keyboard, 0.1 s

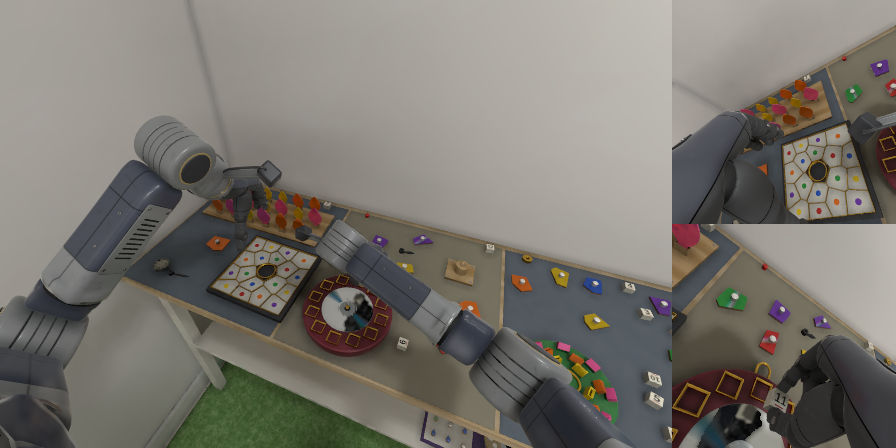R 51 584 478, 0 100 -1, 50 0 87, 6, tips 15 32 123, 16 62 125, 7 45 62, -10 43 56, -22 41 51. L -161 391 450, 0 100 0, -14 0 -99, 96, tips 15 12 123, 21 -106 124, 4 -106 125, -13 -107 122, -28 -104 102. Base. Camera 1442, 0 66 75, 100 1 0

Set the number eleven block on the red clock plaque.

R> a12 f3 w7 q2 x6
